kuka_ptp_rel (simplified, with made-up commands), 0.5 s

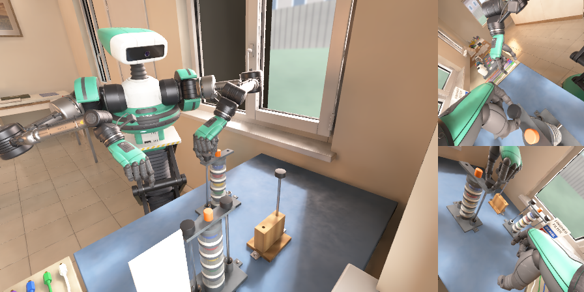R joints 75 53 -65 125 64 -70 29, 453 -74 215, 1 -1 -100, 76 64 1, 49, tips 15 3 124, 15 90 125, 6 44 75, -10 40 66, -22 39 59. L joints 110 61 -98 107 121 -62 -41, 462 144 254, -1 -1 -100, -16 99 -1, 15, tips 16 -25 124, 15 -66 125, 7 -44 64, -10 -41 58, -21 -41 52. Torso joints 245. Base. Camera 1095 -56 583, -85 33 -41, 38 92 -5

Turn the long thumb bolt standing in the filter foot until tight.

R: PTP_REL {A1 0.01, A2 -0.06, A3 -0.04, A4 0.11, A5 -0.12, A6 -0.08, A7 0.15}
L: PTP_REL {A1 -4.85, A2 -18.25, A3 4.10, A4 -22.20, A5 8.70, A6 -32.29, A7 -48.42}
L: GRIP(0.0)
L: SET_ring({ring_x 0.5, ring_y -1.2, ring_z -1.4})
